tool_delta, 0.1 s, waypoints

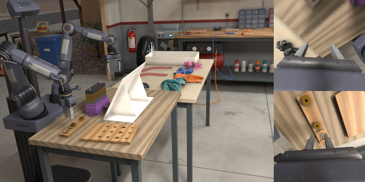R -419 633 1466, 0 100 0, 78 0 -63, 33. L -206 542 2068, 0 100 0, -91 0 -42, 74. Base. Camera 723, -2 33 94, 100 6 0

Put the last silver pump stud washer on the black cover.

R482507515499500496500 L500500500500500500500 B500499500
